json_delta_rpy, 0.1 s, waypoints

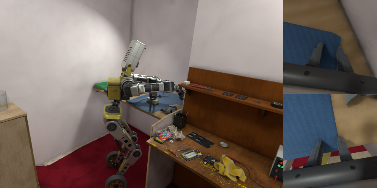R 287 -60 842, 0 0 -100, 58 -81 0, 32. L 742 129 843, 64 4 -77, 6 -100 0, 32. Base. Camera -106 -1462 1492, 19 93 -32, 98 -18 6

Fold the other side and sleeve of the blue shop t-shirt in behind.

{"right": {"position": {"x": 0.1, "y": 0.0, "z": -3.2}, "rotation": {"roll": 0.1, "pitch": 0.0, "yaw": -0.4}, "grip": 0.22}, "left": {"position": {"x": -0.1, "y": -0.1, "z": -4.0}, "rotation": {"roll": 0.0, "pitch": 0.1, "yaw": 0.0}, "grip": 0.22}}
